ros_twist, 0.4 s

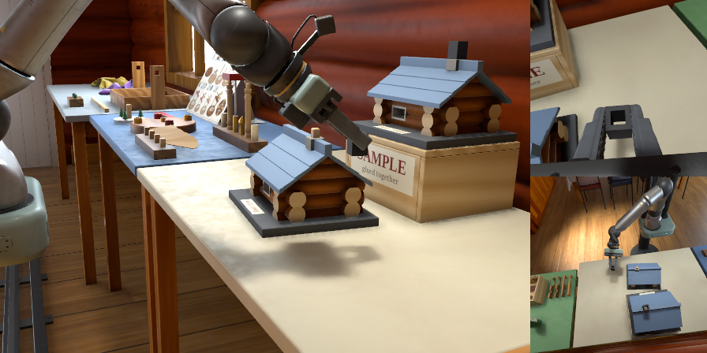R 557 -422 175, 74 -20 -64, -25 -97 1, 23. Base. Camera 116 -1075 317, 40 88 -25, 91 -41 1

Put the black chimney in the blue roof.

twist: {linear: {x: 0.027, y: 0.261, z: 0.064}, angular: {x: 0.00, y: 0.01, z: 0.22}}
gripper: {position: 0.013}
cmd_vel: {linear: {x: 0.000, y: 0.000}, angular: {z: 0.000}}
